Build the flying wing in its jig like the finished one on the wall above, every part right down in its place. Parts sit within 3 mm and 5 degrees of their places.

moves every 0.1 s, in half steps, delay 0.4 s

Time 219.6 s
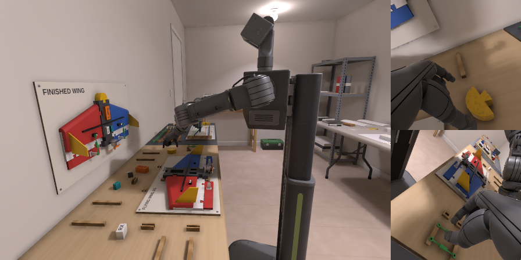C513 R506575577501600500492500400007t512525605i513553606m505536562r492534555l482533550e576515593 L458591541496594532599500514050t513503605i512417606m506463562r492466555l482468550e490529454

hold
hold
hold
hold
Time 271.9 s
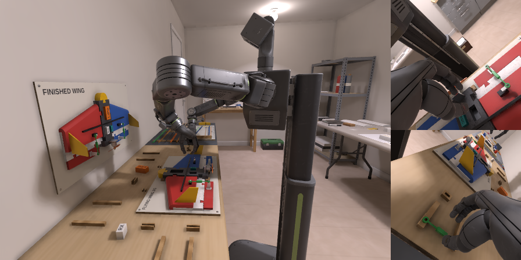C513 R494593576500600500491500400031t512518604i520561605m505561605r491533555l482533550e560521588 L490567445500600501400500509022t513478604i520444605m506444605r492466555l482467550e486493385

R502526497m500496500
R501532498t500505500i500496500m500496500
R503532500500500500500t500504500i500496500m500496500
R503526500t500503500i500496500m500496500
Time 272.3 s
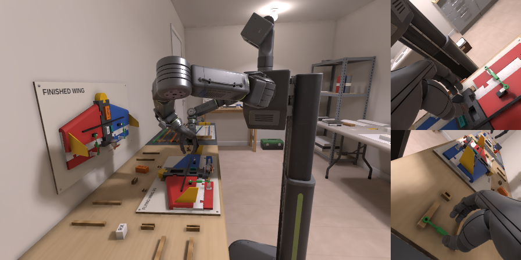C513 R494593576500600500491500400029t513519604i520560605m505560605r491533555l482533550e560521588 L490567444500600500400500509022t513478604i520444605m506444605r492466555l482467550e486494385

R502516497t500504500i500496500m500496500
Rt500504500i500496500m500496500
Rt500504500i500496500m500495500
Rt500504500i500496500m500495500
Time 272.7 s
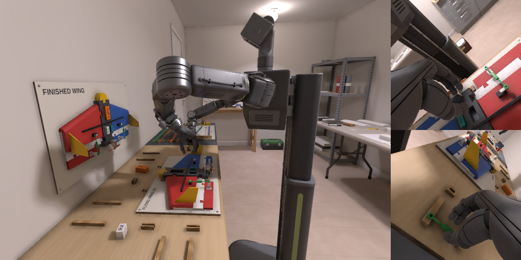C513 R494598576500600500491501400018t513525604i520555605m505555605r491533555l482533550e559524586 L490567444500600500400500509022t513478604i520444605m506444605r492466555l482467550e486494385

Rt500504500i500496500m500495500
Rt500504500i500496500m500495500
Rt500501500i500498500m500499500
R503498500t500506498i499499499m500498499r500500499
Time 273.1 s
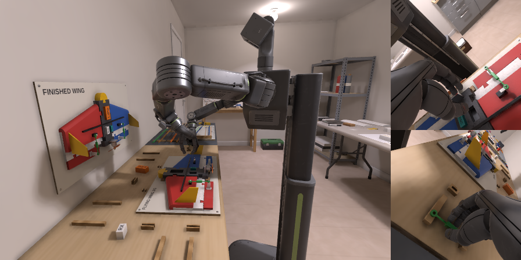C513 R494600576500600500491500400008t513529604i520550605m505550605r491533555l482533550e558525586 L490567444500600500400500509022t513478604i520444605m506444605r492466555l482467550e486494385

R503490500t500507497i499499499m500498498r500500498l500500498
R503474500t501509497i499497499m500496498r500500497l501500498
R501450496t500507498i499496499
R503424490r500500498l501500498
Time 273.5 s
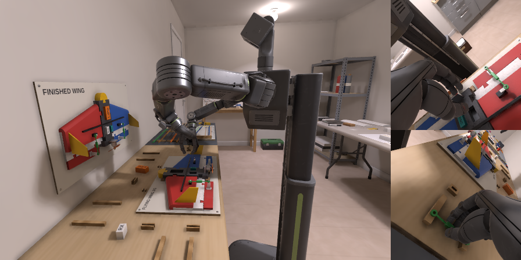C513 R494600576500600500491500400006t513530605i521548606m505548606r491533555l482533550e558525586 L490567444500600500400500509022t513478604i520444605m506444605r492466555l482467550e486494385

R505410474r500500498
R509406452e526454519
R512418424500498500500e524458515
R516436399t501507498r500501499l500501499e517470510
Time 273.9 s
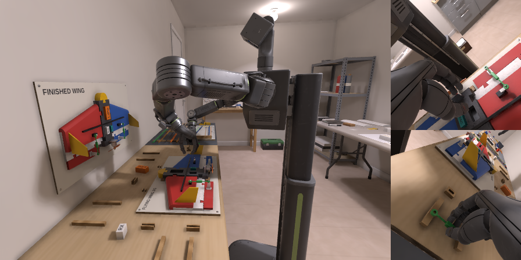C513 R494595576500600501491501400004t513531604i520548605m506548605r491533553l483533548e560523587 L490567444500600500400500509022t513478604i520444605m506444605r492466555l482467550e486494385

R518456379e506480505
R520474367498498499500e497490500
R519488362e484496495
R520494360497496500500r500501499l500501499e476500492
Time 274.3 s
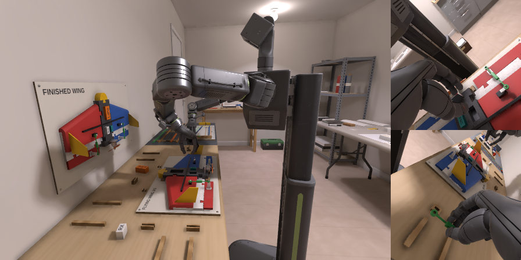C513 R495581568500600501492501400004t513531605i520548605m506548605r492533551l483533547e564516590 L490567444500600500400500509022t513478604i520444605m506444605r492466555l482467550e486494385

R520496360
R521496358
R521494358
R520494360499498502500e439502472
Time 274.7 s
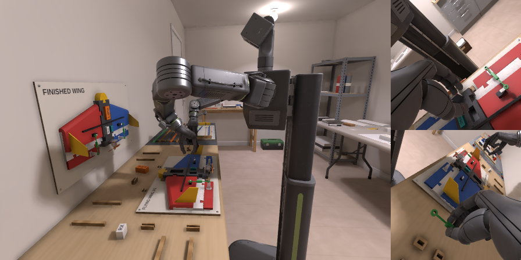C513 R498576547500600501493501400004t513531605i520548605m506548605r492534551l482534546e565514591 L490567444500600500400500509022t513478604i520444605m506444605r492466555l482467550e486494385

R522496361e431498466
R520500363e424498458
R521506368498498499500e422504451
R518516379e426510449
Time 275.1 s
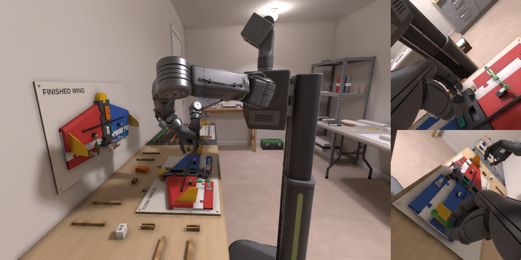C513 R501576524500600501494501400004t513531605i520548605m506548605r492535550l482535545e559514589 L490567444500600500400500509022t513478604i520444605m506444605r492466555l482467550e486494385

R516530395497498500500
R514546415
R512554441499498502500
R508552466
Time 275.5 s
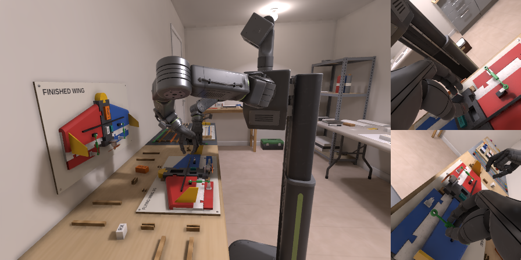C513 R503576504500600501495501400004t513531605i520548605m506548605r492535550l482535545e547513582 L490567444500600500400500509022t513478604i520444605m506444605r492466555l482467550e486494385

R504538485
hold
hold
hold
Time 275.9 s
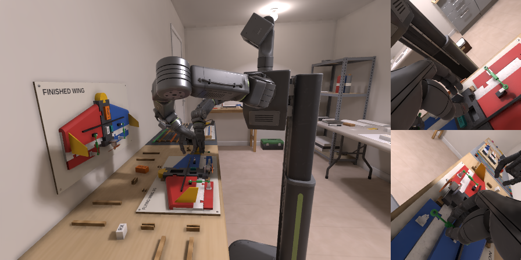C513 R505584488500600501496501400004t513531605i520548605m506548605r492535550l482535545e538517574 L490567444500600500400500509022t513478604i520444605m506444605r492466555l482467550e486494385

hold
L503500500
hold
R503500502
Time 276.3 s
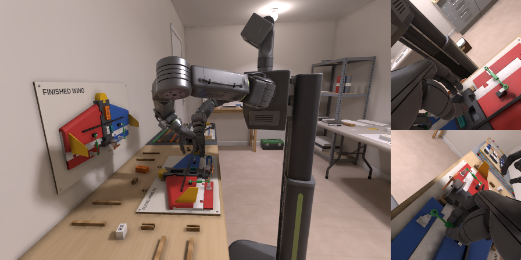C513 R506587487500600501496501400004t513531605i520548605m506548605r492535550l482535545e537520572 L490567444500600500400500509022t513478604i520444605m506444605r492466555l482467550e486494385

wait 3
R502500501498500499500
R502500501496498499500
R502500501494498498500
R503502500493498500500
R503508500
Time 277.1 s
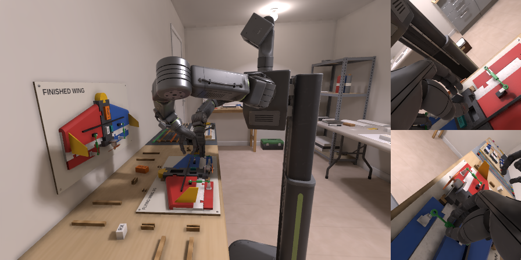C513 R506587487500600501496501400004t513531605i520548605m506548605r492535550l482535545e537520573 L490567444500600500400500509022t513478604i520444605m506444605r492466555l482467550e486494385

R503512500
R503516500
R503516500
hold
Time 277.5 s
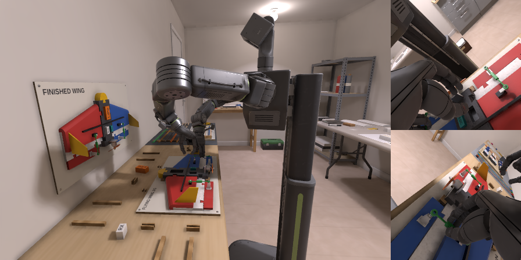C513 R506588487501600498497498400004t513531605i520548605m506548605r492535550l482535545e538522573 L490567444500600500400500509022t513478604i520444605m506444605r492466555l482467550e486494385

hold
hold
hold
R503500500t500504499i500499500m500498499
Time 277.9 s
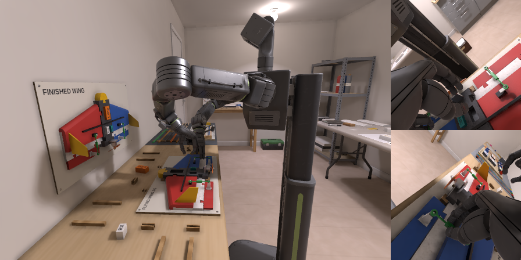C513 R506590487500600497497497400004t513531605i520548605m506548605r492535550l482535545e538523573 L490567444500600500400500509022t513478604i520444605m506444605r492466555l482467550e486494385

R503502500t499500500i500499500m500499500
Rt500499500i500501500m500501500
Rt500498500i500502500m500502500
Rt500498500i500503500m500503500
Rt500497500i500503500m500503500
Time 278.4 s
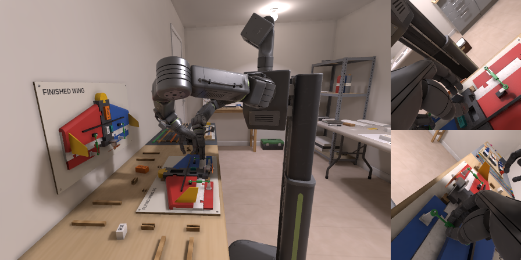C513 R506591487500600497497497400005t513531605i520548605m506548605r492535550l482535545e538524573 L490567444500600500400500509022t513478604i520444605m506444605r492466555l482467550e486494385

Rt500496500i500504500m500505500r500500502l500500501
Rr500500503l500500502
Rl500498504
Rm499501500
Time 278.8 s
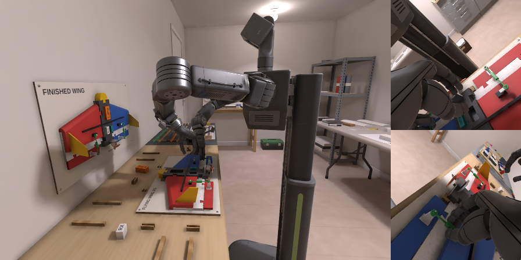C513 R506591487500600497497497400009t513529605i520550606m506550605r492535550l482535545e538524573 L490567444500600500400500509022t513478604i520444605m506444605r492466555l482467550e486494385

R502492501r500500502
R502476501l500500501
R501454506l501500501e500472507
R499430514500502500500e505454516
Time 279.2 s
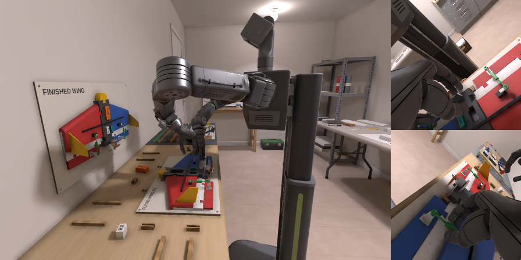C513 R506591487500600497497497400016t512525605i520554606m506554605r492535552l482534547e538524573 L490567444500600500400500509022t513478604i520444605m506444605r492466555l482467550e486494385

R494420535500508500500r500499501
R485426564500516500500
R477444590503524500500
R472464611503528500500
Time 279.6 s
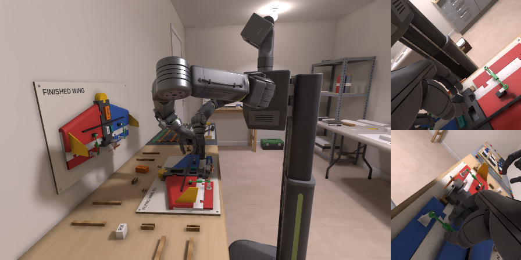C513 R506588487500600497497497400017t513525605i520554606m505554605r492535554l482533549e538522573 L490567444500600500400500509022t513478604i520444605m506444605r492466555l482467550e486494385

R468480623503530500500
R464492628500532500500
R464498631500532500500e566490535
R464500631503534500500e561494528
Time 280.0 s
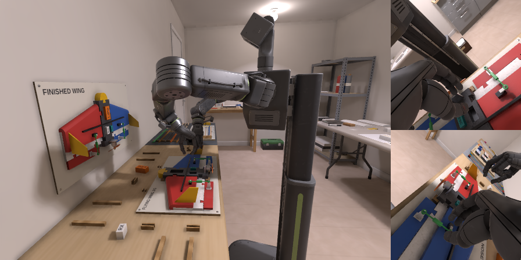C513 R503576496500600497490497401017t513525605i520554606m505554605r492534555l482533550e544515580 L490567444500600500400500509022t513478604i520444605m506444605r492466555l482467550e486494385

R466500632503534500500e555492524
R464500631503534500500e542494517
R463500632503532500500
R463500632503532500500
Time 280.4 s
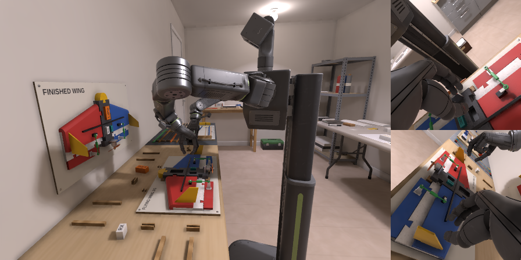C513 R497574517500600497472497404017t513525605i520554606m505554605r492534555l482533550e556513587 L490567444500600500400500509022t513478604i520444605m506444605r492466555l482467550e486494385

R463500632503534500500
R464500631503534500500
R466500632503534500500
R464500631503534500500
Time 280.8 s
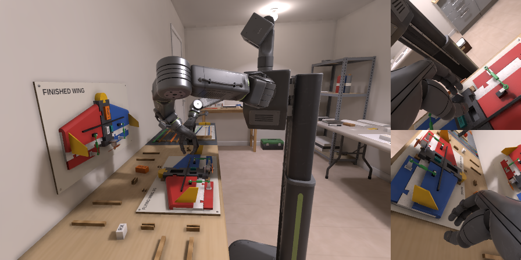C513 R491574539500600498455498411017t513525605i520554606m505554605r492534555l482533550e564512591 L490567444500600500400500509022t513478604i520444605m506444605r492466555l482467550e486494385

R466500625502532501500
R468500613503528500500e480502493
R474500595503524500500e476502492
R480500570503518500500e480498493
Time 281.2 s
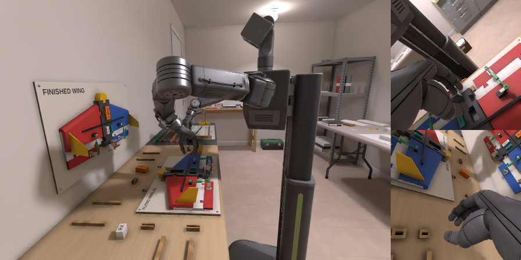C513 R484574561500600499438499421017t513525605i520554606m505554605r492534555l482533550e568513592 L490567444500600500400500509022t513478604i520444605m506444605r492466555l482467550e486494385

R486500545502512501500
R493498522502506501500
hold
hold
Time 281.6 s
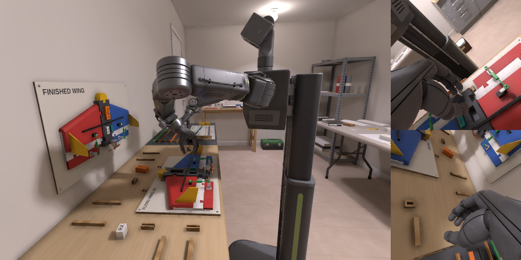C513 R479575581501600499426500433017t513525605i520554606m505554605r492534555l482533550e566513591 L490567444500600500400500509022t513478604i520444605m506444605r492466555l482467550e486494385

hold
hold
hold
hold
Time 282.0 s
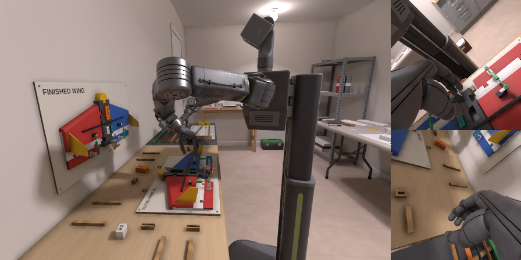C513 R477575587500600500423500437017t513525605i520554606m505554605r492534555l482533550e564513591 L490567444500600500400500509022t513478604i520444605m506444605r492466555l482467550e486494384

R501498496
hold
hold
R502498497
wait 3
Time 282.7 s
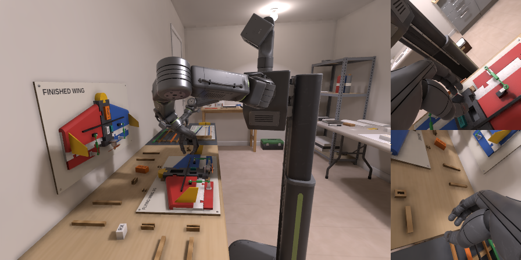C513 R477575586500600500423500437017t513525605i520554606m505554605r492534555l482533550e564513590 L490567444500600500400500509022t513478604i520444605m506444605r492466555l482467550e486494385

B499504507
B497513519
B495523534
B492533548
B489540559
B488545567
